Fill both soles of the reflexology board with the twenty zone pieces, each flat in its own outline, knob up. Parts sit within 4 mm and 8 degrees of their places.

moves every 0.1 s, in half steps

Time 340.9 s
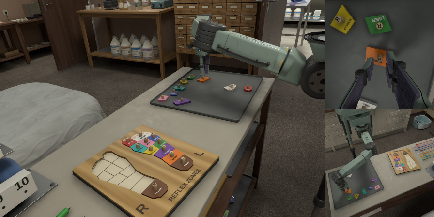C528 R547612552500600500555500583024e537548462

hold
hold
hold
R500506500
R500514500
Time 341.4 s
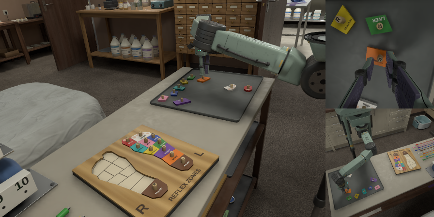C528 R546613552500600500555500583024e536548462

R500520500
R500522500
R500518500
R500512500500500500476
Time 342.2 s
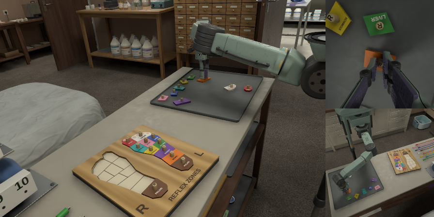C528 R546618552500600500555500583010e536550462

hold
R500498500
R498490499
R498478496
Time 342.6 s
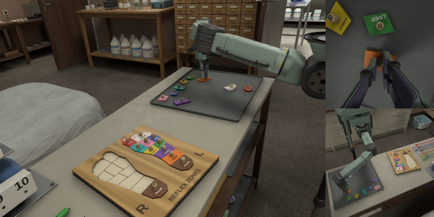C528 R546617552500600500555500583009e536550462

R495456487
R489440473500498500500
R478446447
R467464420500498500500e461478423
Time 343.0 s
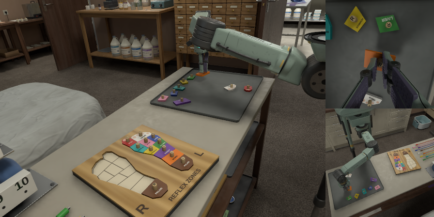C528 R544607546499600500555500584009e534544456

R459484400500496500500
R454496389498496499500
R454500386498496499500
R454500386498496499500
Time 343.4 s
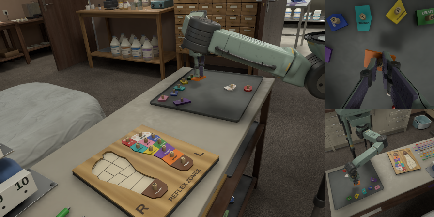C528 R536604526499600501553500585009e525541433

R453500384498496499500
R453500384498496499500
R452502382498496499500
R454502386
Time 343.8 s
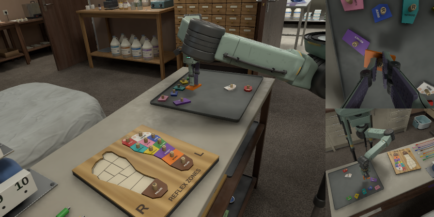C528 R525604498499600501550500587009e523539407

R454502386498496499500
R453500384498496499500
R454500386498496499500
R453502384498496499500e530512399
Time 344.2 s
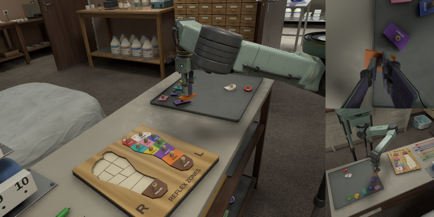C528 R516604473500600501548500588009e527539383

R453500384498496499500e535516398
R453500384498496499500
R453500384
R454500386499496502500
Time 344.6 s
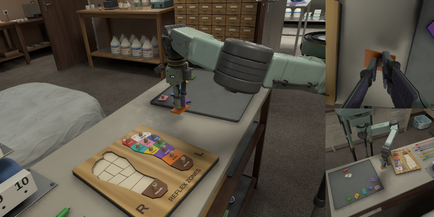C528 R506604448501600500545499589009e536542363

R454500386499496502500
R452500385500496500500
R454500386498496499500
R454500386497496501500
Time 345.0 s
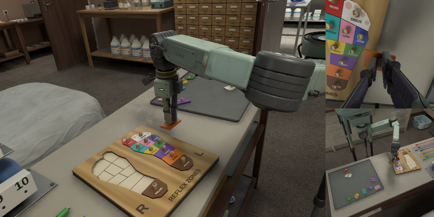C528 R497604423500600501543499591009e547545348

R454500386499496502500
R453500384499496502500
R453500384500496500500
R452500385500496500500
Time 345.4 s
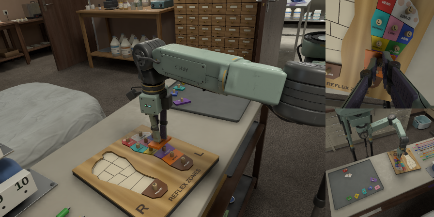C528 R488604402500600500540500592009e556547340

R454502389497496501500
R457506393497496501500
R463512412
R471516432499498502500
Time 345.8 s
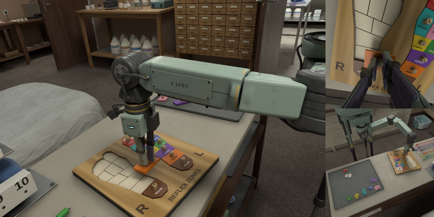C528 R479606376501600501538499593009e560550337

R483514457
R492508480
R496504495
R498502499
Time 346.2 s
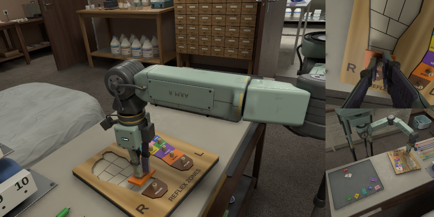C528 R476608370500600500537500593009e560551336

hold
hold
R500506500
R500516500500502500500
